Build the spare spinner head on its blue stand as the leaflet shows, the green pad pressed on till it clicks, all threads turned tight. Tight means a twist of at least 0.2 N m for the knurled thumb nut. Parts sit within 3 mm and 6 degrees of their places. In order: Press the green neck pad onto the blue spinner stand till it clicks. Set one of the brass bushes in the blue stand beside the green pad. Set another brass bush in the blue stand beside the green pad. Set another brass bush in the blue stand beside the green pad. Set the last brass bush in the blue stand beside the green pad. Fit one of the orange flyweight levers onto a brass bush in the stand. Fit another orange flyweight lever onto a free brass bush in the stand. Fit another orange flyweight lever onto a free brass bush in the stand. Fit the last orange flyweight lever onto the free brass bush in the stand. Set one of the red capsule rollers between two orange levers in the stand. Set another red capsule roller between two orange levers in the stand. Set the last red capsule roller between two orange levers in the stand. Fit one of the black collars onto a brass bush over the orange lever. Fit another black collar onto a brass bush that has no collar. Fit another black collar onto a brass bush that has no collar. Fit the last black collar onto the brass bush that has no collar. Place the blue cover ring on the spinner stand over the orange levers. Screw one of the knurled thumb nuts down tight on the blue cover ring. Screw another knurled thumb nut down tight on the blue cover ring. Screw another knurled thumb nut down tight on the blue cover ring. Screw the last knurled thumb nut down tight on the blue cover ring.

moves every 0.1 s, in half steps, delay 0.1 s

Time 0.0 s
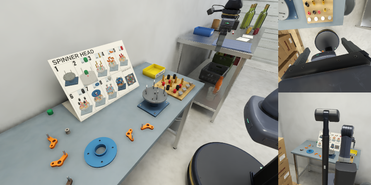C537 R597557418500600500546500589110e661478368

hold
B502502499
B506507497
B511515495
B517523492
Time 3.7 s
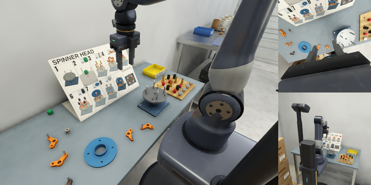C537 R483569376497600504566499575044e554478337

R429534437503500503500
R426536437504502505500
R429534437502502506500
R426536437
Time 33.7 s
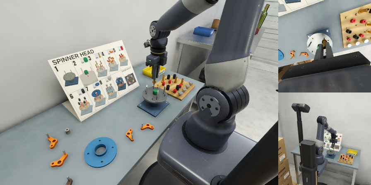C537 R522595403501600502564498577011e554480349

R503534500498500501500
R503532500
R501526502
R500518500
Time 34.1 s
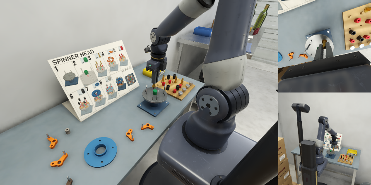C537 R522602403500600501564500577011e551481353

R502512499
hold
R501500502
hold
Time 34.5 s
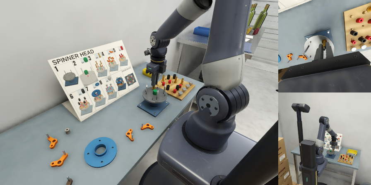C537 R523604403500600501564499577011e550482355

hold
R500500500500500500510
R500500500500500500508
hold
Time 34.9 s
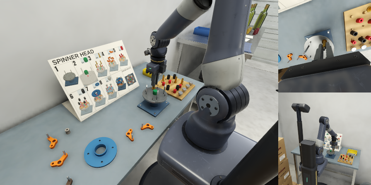C537 R522604403500600501564500577020e550482355

hold
R502496499
R503478500
R503454503
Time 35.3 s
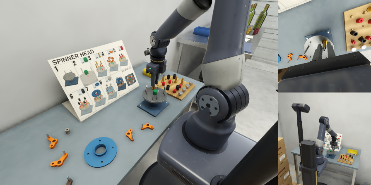C537 R522604403500600501564500577019e551481353

R505434512
R512426527
R524454553
R533494577
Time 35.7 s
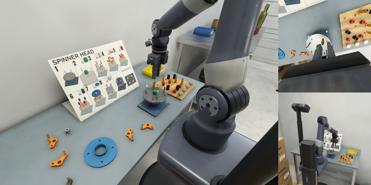C537 R524590407500600501564500577019e555480349

R538526586
R538544583
R537552581
R536554580
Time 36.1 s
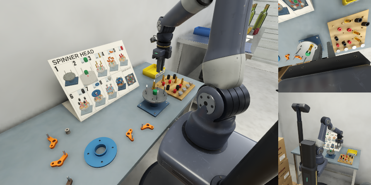C537 R532596425500600500564500577019e553485365

R534554578500502497500
R533552577
R531546568500500500500
R529540559
